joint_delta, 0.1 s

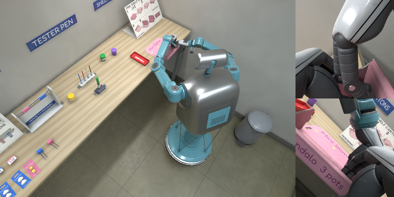R joints 83 35 -56 105 50 -61 26, 652 -70 849, 26 20 -95, 76 56 32, 47, tips 15 17 124, 21 79 125, 4 79 126. L joints 94 3 -55 57 61 -55 -5, 734 -66 847, 18 -20 -96, -64 72 -28, 23, tips 15 -16 125, 21 -55 125, 3 -54 129. Torso joints 110. Base. Camera -481 756 2143, 48 -24 -84, -37 -93 5

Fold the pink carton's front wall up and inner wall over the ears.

R511489493482513476497494t500505500i501500500m500499499 L491500498495497510496502t500501500i500500500m500499500
